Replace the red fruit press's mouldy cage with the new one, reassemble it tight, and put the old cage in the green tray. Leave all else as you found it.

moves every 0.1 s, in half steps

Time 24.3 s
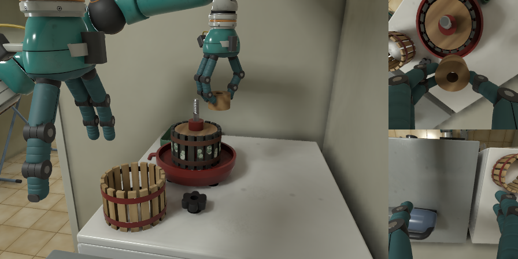C520 R466536327501600500511500599126t500425646i512574647m488574647e433493262 L517543416499600500582500557040t500528644i512470646m488471646e446497445

L549578449500464498500
L543586455500464498500
L537592463500466498500
L531598469500466500500
L523598477498464500500
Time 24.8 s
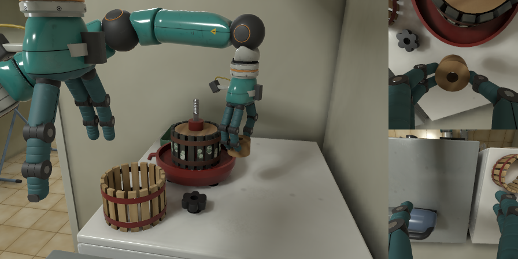C520 R466536327501600500511500599126t500425646i512574647m488574647e433493262 L527568406500600500559500581040t500528644i512470646m488471646e457507434

L516594484500464498500
L510584492500466498500
L506572494500468500500
L502558498500472500500
L500546500500480498500
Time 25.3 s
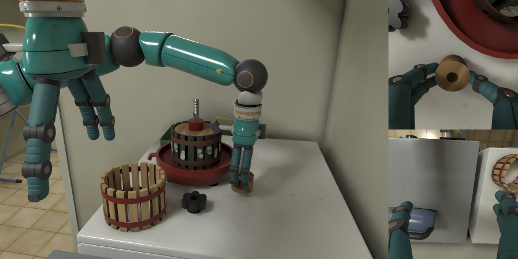C520 R466536327501600500511500599126t500425646i512574647m488574647e433493262 L529588404500600500533500594040t500528644i512470646m488471646e461516433

L500530500500490498500
L500518500
L500508500
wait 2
Lt500482494i500516496m500514496
L500500500t500499500i500501500m500501500
Lt500501500i500499500m500499500
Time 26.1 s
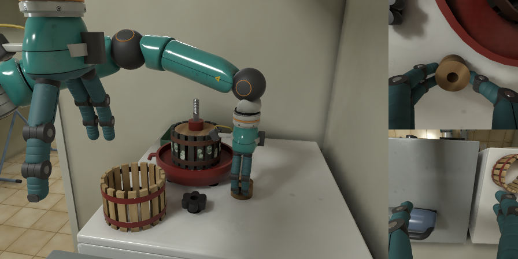C520 R466536327501600500511500599126t500425646i512574647m488574647e433493262 L529591404501600500530500595042t500530645i512470646m488471646e461517433

L500500500500500500500t500502500i500497500m500498500
Lt500503500i500496500m500497500
Lt500507500i500492500m500492500
Lt500512500i500490500m500488500
hold
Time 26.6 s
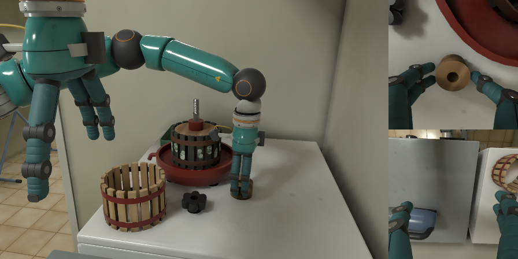C520 R466536327501600500511500599126t500425646i512574647m488574647e433493262 L529591404500600500530500595058t500538645i512462647m488463646e461517433

L500492500t500502500i500499500m500498500
L500482500
L498462502500504500500t500498501
L496442504500514500500e490470500
L488426512500524500500e482460510
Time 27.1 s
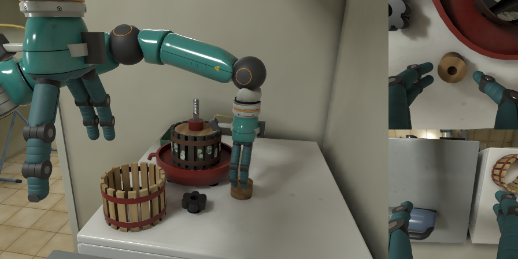C520 R466536327501600500511500599126t500425646i512574647m488574647e433493262 L528583404501600500535500594063t500540646i512460647m488460646e460513434

L477420523500532500500
L467422533500536500500
L461430539500536502500
L457432543500536502500
L455434545500536500500
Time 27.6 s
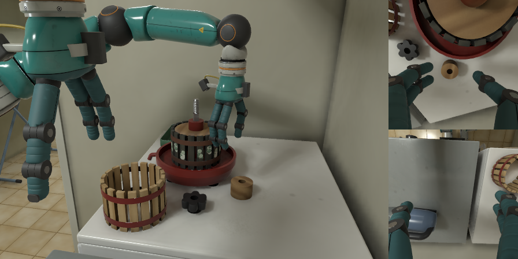C520 R466536327501600500511500599126t500425646i512574647m488574647e433493262 L520563413500600500562500578063t500540646i512461647m488460646e451503444

L453436547500536500500
L451438549500536502500
L453444547500536502500
L455448545500536500500
L459456541500536500500
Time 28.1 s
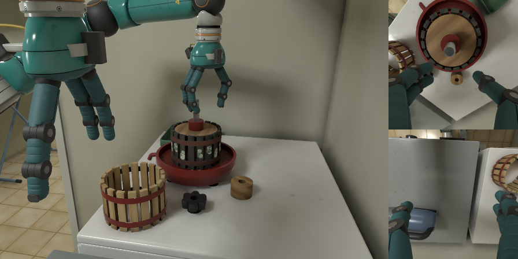C520 R466536327501600500511500599126t500425646i512574647m488574647e433493262 L507547426501600500585500553063t500540646i512461647m488460646e439499458

L467466533502536500500
L477476525502536500500e478494517
L484484514500536502500e486494508
L492492508500528502500
L498496504500514500500
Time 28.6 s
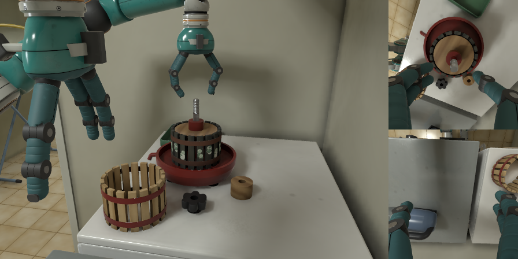C520 R466536327501600500511500599126t500425646i512574647m488574647e433493262 L501541432500600500597500525063t500540646i512461647m488460646e433498462

hold
hold
hold
L502512498
L502528500
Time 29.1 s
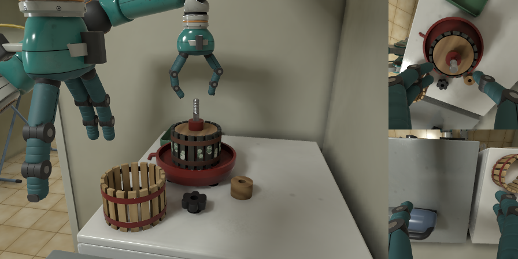C520 R466536327501600500511500599126t500425646i512574647m488574647e433493262 L501541432501600500598499521063t500540646i512461647m488460646e433499463

L502552500
L502570500
L502574500
L500564500500498500500
L500544500
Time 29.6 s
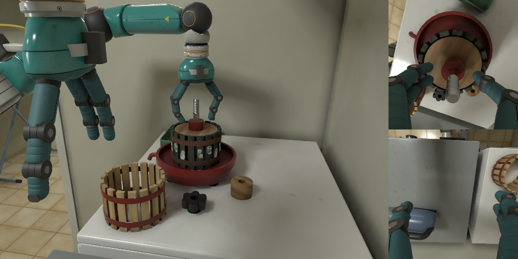C520 R466536327501600500511500599126t500425646i512574647m488574647e433493262 L501559432500600500597500522063t500540646i512461647m488460646e434504466

L500526500500500500500
L500512500
L500504500
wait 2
Lt500492500i500508500m500508500
Lt500488500i500512500m500512500
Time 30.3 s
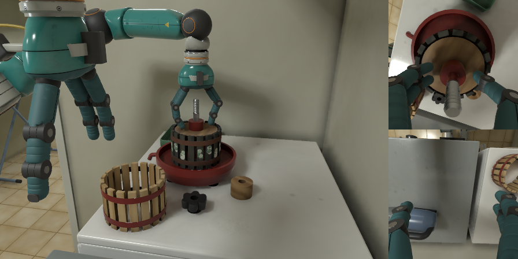C520 R466536327501600500511500599126t500425646i512574647m488574647e433493262 L501562432500600500598500522060t500539646i512462647m488462647e434505466

Lt500488500i500512500m500512500
Lt500487500i500512500m500512500
Lt500487500i500512500m500512500
Lt500494500i500512500m500512500
Lt500487495i500510497m500508497
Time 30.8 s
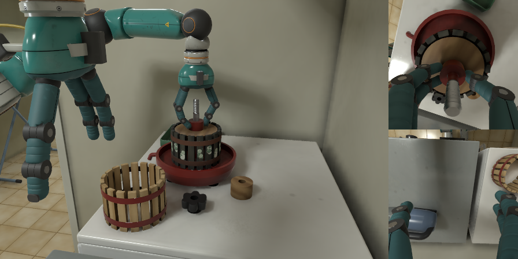C520 R466536327501600500511500599126t500425646i512574647m488574647e433493262 L501562432500600500598500522031t500525647i512476648m488477648e434505466

Lt500474487i500519492m500516493
Lt500463479i500526487m500523488
Lt500466481i500527488m500524489
L498492500t500466482i500530487m500527489
L498478500
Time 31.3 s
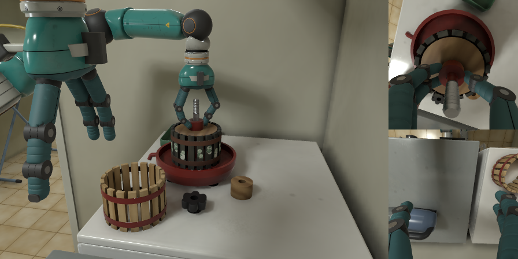C520 R466536327501600500511500599126t500425646i512574647m488574647e433493262 L502562432500600500598500522028t500522645i512476647m488478646e434505466

L498456500e496482492
L498430500
L498410500
L500404500
L500410498
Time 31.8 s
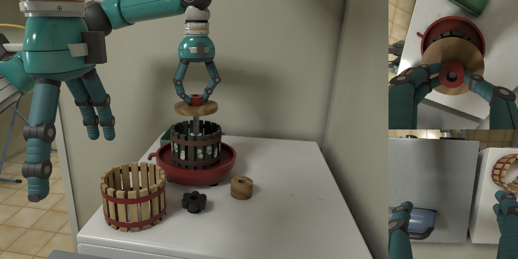C520 R466536327501600500511500599126t500425646i512574647m488574647e433493262 L502543432500600500598500522028t500522645i512476647m488477646e434499463

L504422492
L509444478
L519472460
L529500439e529486453
L534526423e535494449
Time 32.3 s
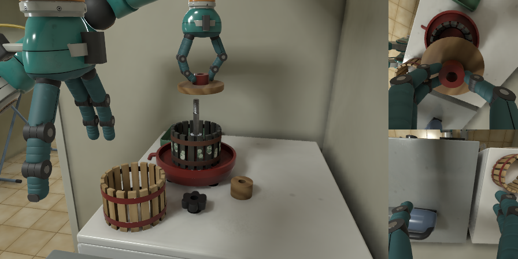C520 R466536328501600500511500599126t500425646i512574647m488574647e433493262 L505531424500600500598500522028t500522645i512476647m488477646e439494453

L536546417e539504449
L538558419e541514451
L536562421e541518451
L534566423e539520451
L532572427e539524449
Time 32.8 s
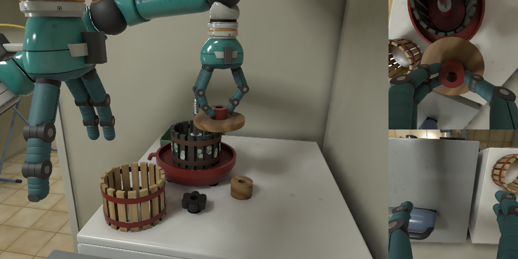C520 R466536327501600500511500599126t500425646i512574647m488574647e433493262 L515547402500600500598500522028t500522645i512476647m488477646e450498439

L532574429
L530578433
L530576435
L529578439
L525580443
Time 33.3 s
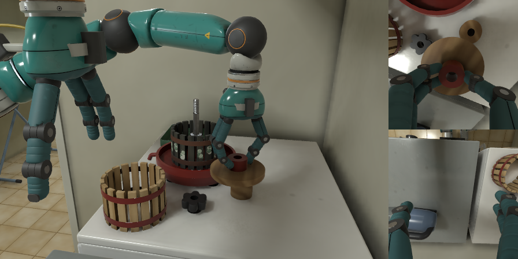C520 R466536327501600500511500599126t500425646i512574647m488574647e433493262 L523569384500600500598500522028t500522645i512476647m488477646e460508425

L521576453
L515570466
L511560478
L506550488
L502534496
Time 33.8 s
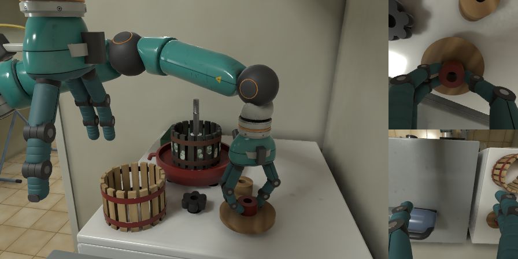C520 R466536327501600500511500599126t500425646i512574647m488574647e433493262 L527586375500600500598500522028t500522645i512476647m488477646e465519416

L500522498
L500510500
hold
hold
L498504500t500482493i500517495m500514496
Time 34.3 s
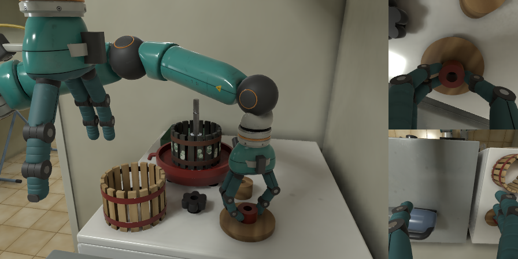C520 R466536327501600500511500599126t500425646i512574647m488574647e433493262 L527590375500600500598500522028t500522645i512476647m488478646e465520416

Lt500499500i500501500m500501500
L500504500t500501500i500499500m500499500
Lt500502500i500497500m500497500
Lt500502500i500496500m500496500
Lt500508500i500492500m500492500
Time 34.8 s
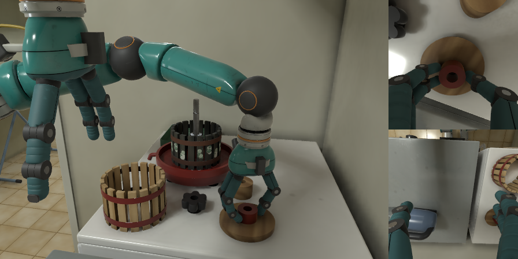C520 R466536327501600500511500599126t500425646i512574647m488574647e433493262 L527591375500600500598500522035t500526645i512472647m488474646e465520416

Lt500515500i500488500m500486500
Lt500513500m500489500
Li500494500
hold
L500494500t500505500i500495500m500494500
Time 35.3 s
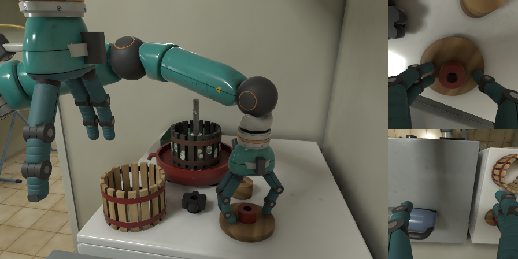C520 R466536327501600500511500599126t500425646i512574647m488574647e433493262 L527591375500600500598500522062t500540645i512461647m488462646e465520416

L500482500t500513500i500487500m500486500
L498466504t500520500i500480500m500479500
L494442512t500526500i500476500m500475500
L487424526t500522500i500478499m500480500
L477418547t500513500i500485499m500486500e477446545
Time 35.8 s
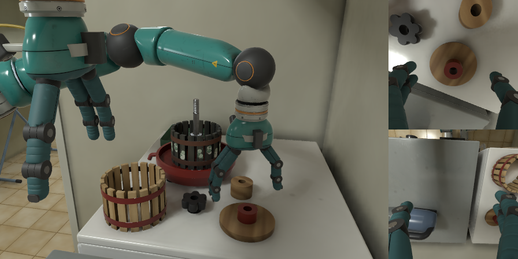C520 R466536327501600500511500599126t500425646i512574647m488574647e433493262 L525577379501600500598499522123t500571646i512431647m488431647e463514420

L470422567t500506500m500492500e468444563
L464428579t500503500i500497500
L462434583
L460438585
L458442587
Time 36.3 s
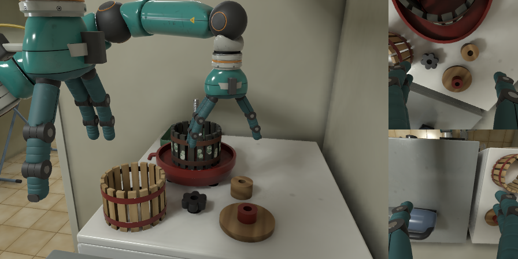C520 R466536327501600500511500599126t500425646i512574647m488574647e433493262 L515558401501600500598499522126t500576646i512426647m488426647e452502439

L458446589
L458448589
L460450589
L462454585e453490551
L466462573500500502500
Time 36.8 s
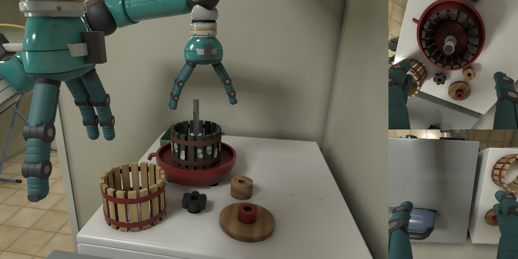C520 R466536327501600500511500599126t500425646i512574647m488574647e433493262 L505546423501600500598499522126t500576646i512426647m488426647e439499457

L473470557
L483482538
L491490522
L496496508
L498498502
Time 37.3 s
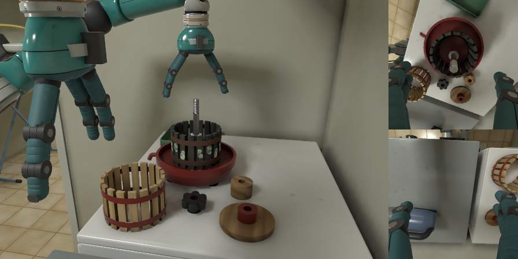C520 R466536327501600500511500599126t500425646i512574647m488574647e433493262 L501541432500600500598500522126t500576646i512426647m488426647e434499462

hold
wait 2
Lt500506496i500494497m500494497
Lt500515490i500484491m500484491
Lt500522483i500476485m500476485
Lt500520484i500478485m500478485
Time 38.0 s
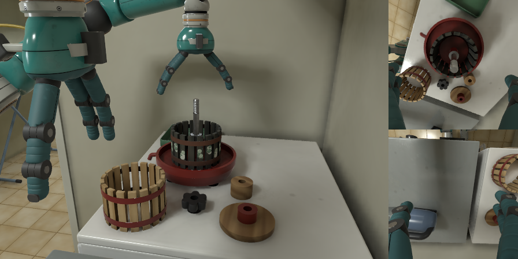C520 R466536327501600500511500599126t500425646i512574647m488574647e433493262 L501541432500600500598500522126t500593634i512408636m488407637e434499462

Lm500486489
hold
hold
Lt500501499
L500502500t500494505i500507504m500507504
L500512500t500488510i500513508m500513508
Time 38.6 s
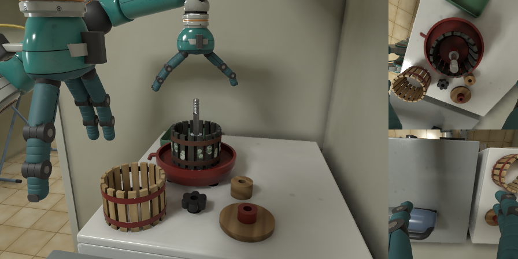C520 R466536327501600500511500599126t500425646i512574647m488574647e433493262 L501541432500600500598500522126t500600627i512400630m488400630e434499462

L500526500t500488510i500513508m500513508
L500548500t500489509i500511508m500511508
L500566500t500495504i500505503m500505503
L500578500t500499501i500501501m500501501
L500578500t500493504i500506503m500506503e498516512
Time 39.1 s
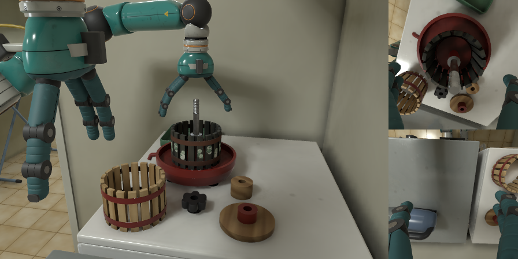C520 R466536327501600500511500599126t500425646i512574647m488574647e433493262 L501555432500600500598500522126t500587638i512414639m488414639e434503466

L500568500t500481508i500515507m500515507
L500550500t500498501i500501501m500501501
L500534500t500505497
L500520500t500510495
Lt500504498
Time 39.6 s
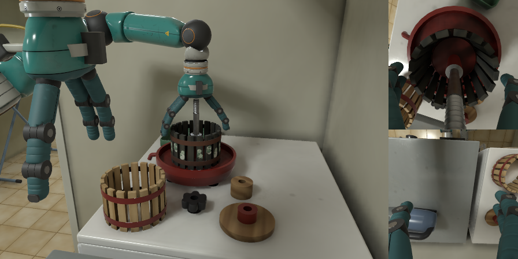C520 R466536327501600500511500599126t500425646i512574647m488574647e433493262 L501567432500600500598500522126t500584640i512417641m488417641e434506467

hold
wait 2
Lt500493505i500507504m500506504
L500500500t500488506i500513506m500513506
Lt500487505i500512505m500513505
Lt500490503i500510503m500512503
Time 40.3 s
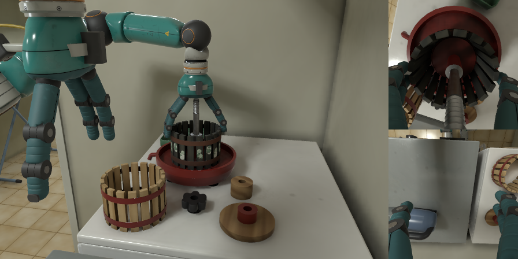C520 R466536327501600500511500599126t500425646i512574647m488574647e433493262 L501568432500600500598500522126t500575645i512426646m488426646e434506467

Lt500505498i500508501m500512501
Lt500498501i500509503m500508503
Lt500479506i500518505m500517505
Lt500460508i500527506m500527506
L500496500t500460507i500529505m500529505
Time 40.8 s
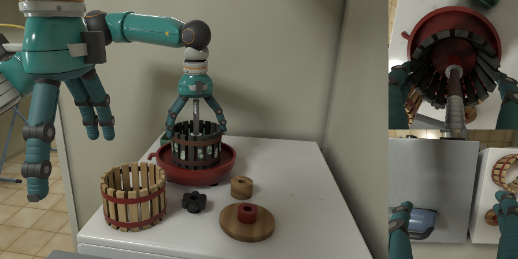C520 R466536327501600500511500599126t500425646i512574647m488574647e433493262 L501568432500600500598500522126t500575644i512431647m488431647e434506467

L500482500t500455507i500535502m500535502
L500462500
L500440500t500457507
L500420500i500534503
L500402500
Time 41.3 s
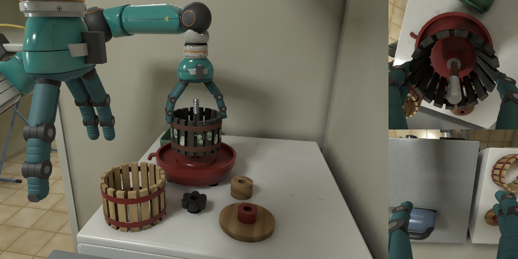C520 R466536327501600500511500599126t500425646i512574647m488574647e433493262 L501555432500600500598500522126t500575645i512431646m488432646e434503466

L500396498e499466476
L500394498e501462470
L500396500e505466468
L500404500e507468466
L498418506500498500500e505472470
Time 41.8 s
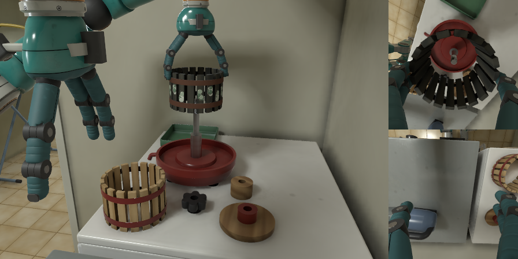C520 R466536327501600500511500599126t500425646i512574647m488574647e433493262 L501528432500600500598500522126t500575645i512431646m488432646e435494458

L497440522500494500500e500480482
L497462542502490500500
L496488570502490500500
L492510590500490500500
L490528600500490500500
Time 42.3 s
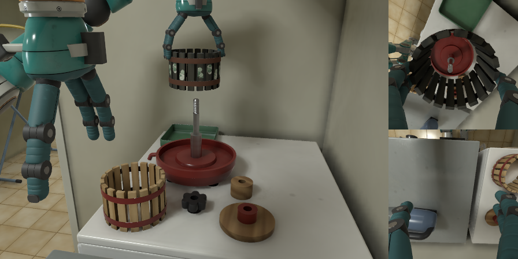C520 R466536327501600500511500599126t500425646i512574647m488574647e433493262 L500519443500600500596500529126t500575645i512431646m488432646e433494459

L490540598500490500500
L490550592500490500500
L492558586502490500500
L492566582502490500500
L492572578500490500500
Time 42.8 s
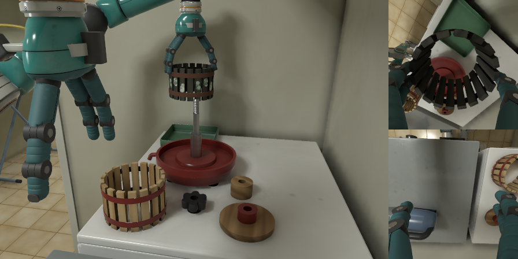C520 R466536327501600500511500599126t500425646i512574647m488574647e433493262 L498534471500600500592500538126t500575645i512431646m488432646e427502470

L494578572500490500500
L496582562500490500500e481526522
L495586550502490500500
L495584538502490498500
L497572524500490498500
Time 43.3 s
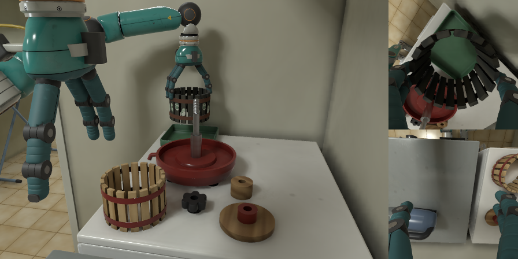C520 R466536327501600500511500599126t500425646i512574647m488574647e433493262 L496557487500600500588500547126t500575645i512431646m488432646e422510477

L498556514500490500500
L500540506500490500500
L500526502500490500500
hold
L500500498
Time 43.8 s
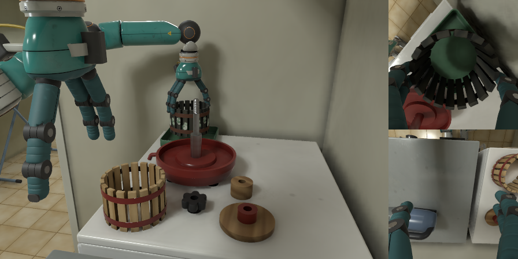C520 R466536327501600500511500599126t500425646i512574647m488574647e433493262 L496568489500600500584500554126t500575645i512431646m488432646e422513479

L500498498
hold
hold
L498502500
L498504500
L498508500
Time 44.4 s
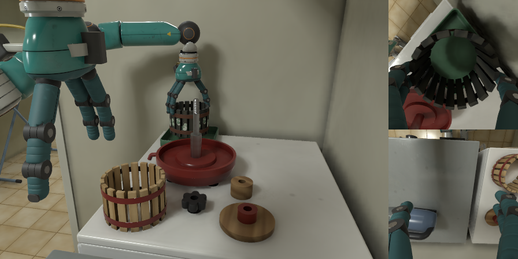C520 R466536327501600500511500599126t500425646i512574647m488574647e433493262 L496568489500600500584500554126t500575645i512431646m488432646e421514479

L500510500
L500510500
L500510498
L500510498
L500510500
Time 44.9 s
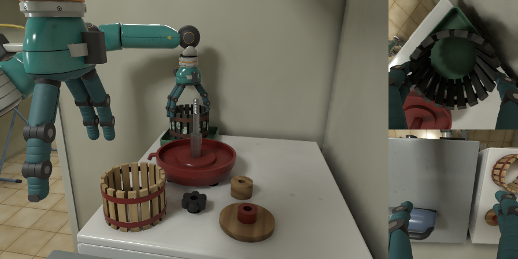C520 R466536327501600500511500599126t500425646i512574647m488574647e433493262 L496571489500600500584500554126t500575645i512431646m488432646e421514479

L500508500
L500508500
L500510500
L498510500
L500510500
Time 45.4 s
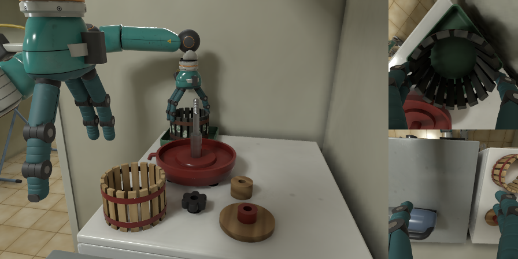C520 R466536327501600500511500599126t500425646i512574647m488574647e433493262 L496574489500600500584500554126t500575645i512431646m488432646e421515479

L500510500
L500510500
L500508500
hold
hold
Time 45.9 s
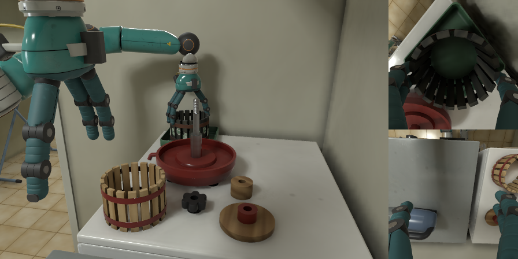C520 R466536327501600500511500599126t500425646i512574647m488574647e433493262 L496576489501600500584499554126t500575645i512431646m488432646e421515480

L500504500t500462507i500528503m500529503
L500506500t500485505i500512503m500512503
Lt500501500i500499500m500499500
Lt500502500i500498500m500498500
Lt500502500i500497501m500497501
Lt500502499i500497500m500497500
Lt500508495i500490496m500490496
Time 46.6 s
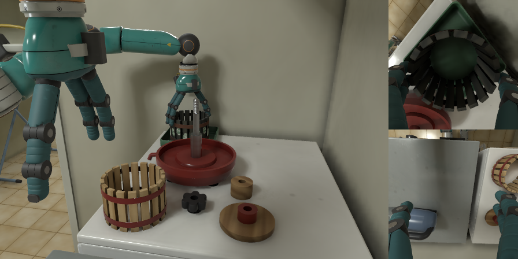C520 R466536327501600500511500599126t500425646i512574647m488574647e433493262 L496577489500600500584500554126t500579644i512426646m488427646e421515480

Lt500511492i500489494m500489494
Lt500505496i500491495m500491495
L500492500t500500499
L500480500t500498501
L500462498t500498501
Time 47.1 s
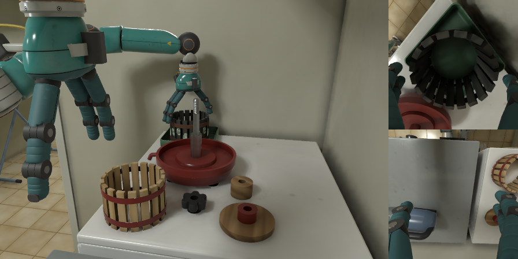C520 R466536327501600500511500599126t500425646i512574647m488574647e433493262 L496575489500600500584500554126t500586638i512416640m488416640e421515479

L498442492t500499501
L493428474
L487426450500502500500e488480498
L480432430e484480500
L478442419e488490502
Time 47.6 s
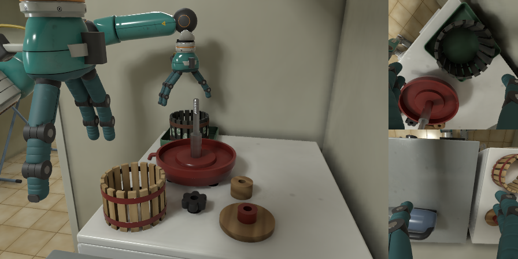C520 R466536327501600500511500599126t500425646i512574647m488574647e433493262 L493557479501600500585499553126t500585639i512416640m488416640e418511479

L476450413500502500500
L476458411
L476462407498502502500
L476468403498502502500
L476472401
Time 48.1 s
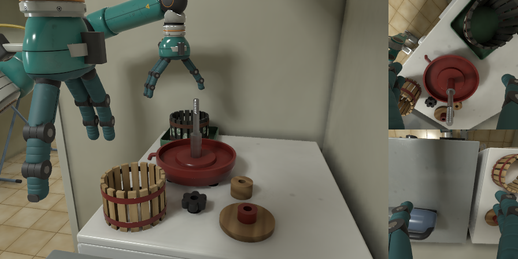C520 R466536327501600500511500599126t500425646i512574647m488574647e433493262 L486546454501600500586499552126t500585639i512416640m488416640e418509479

L474476403500502500500
L474480403
L474484401498502500500
L474488399
L474492399498502502500
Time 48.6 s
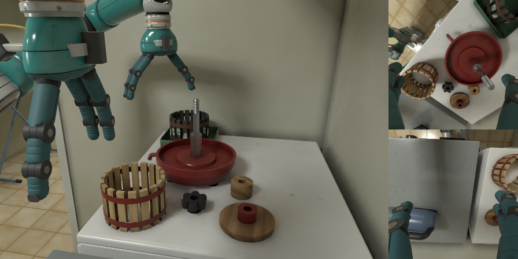C520 R466536327501600500511500599126t500425646i512574647m488574647e433493262 L479541427501600501586499550126t500585639i512416640m488416640e423504474

L474498401498504502500
L474502401
L476510401e529470459
L476520403500502500500e535478457
L476534409e539492459
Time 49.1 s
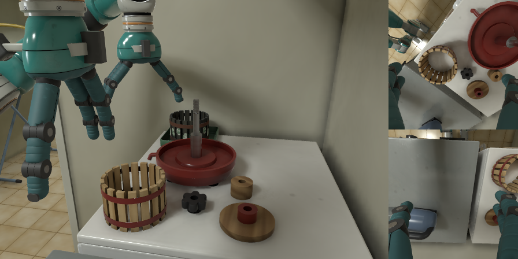C520 R466536327501600500511500599126t500425646i512574647m488574647e433493262 L472543400500600501587499549126t500585639i512416640m488416640e432497463

L478548419498502500500
L484552438
L491552462498502500500
L496546482
L498534492498502500500
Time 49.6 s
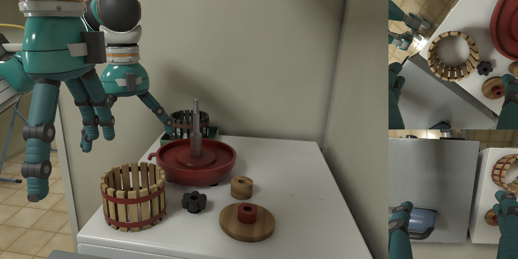C520 R466536327501600500511500599126t500425646i512574647m488574647e433493262 L468556386500600500588500547126t500585639i512416640m488416640e439498456

L500518498
L500508500
hold
hold
hold
L500510502
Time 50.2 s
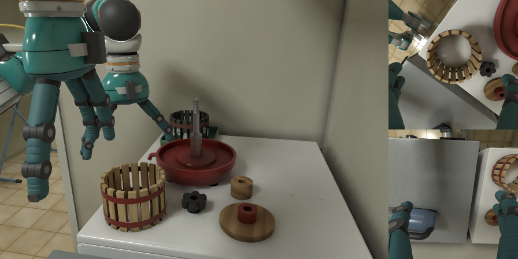C520 R466536327501600500511500599126t500425646i512574647m488574647e433493262 L468559385500600500588500547126t500585639i512416640m488416640e440499456

L500524502
L500546502
L500564502502500500500
L498566502
L500556500e510512498
